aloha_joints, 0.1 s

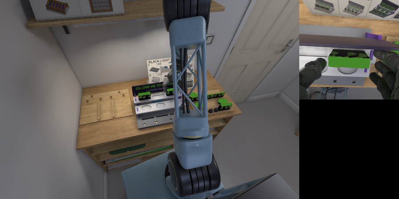R joints 12 34 -18 112 18 34 59, 617 -274 1039, 3 -3 -100, -17 -98 2, 107, tips 0 -62 176, 30 60 178, 0 68 178, -30 60 178. Torso joints 633. Base. Camera 12 174 1780, 59 -25 -77, -38 -92 0
[0.201, 0.599, -0.318, 1.953, 0.308, 0.590, 1.028, 0.70, 0.000, -0.062, 0.176, 0.030, 0.060, 0.178, 0.000, 0.068, 0.178, -0.030, 0.060, 0.178, 0.633, 0.000, 0.000, 0.000]

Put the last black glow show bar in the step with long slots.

[0.280, 0.552, -0.294, 1.990, 0.281, 0.585, 0.888, 0.69, 0.000, -0.063, 0.176, 0.030, 0.060, 0.178, 0.000, 0.065, 0.178, -0.030, 0.061, 0.179, 0.633, 0.000, 0.000, 0.000]
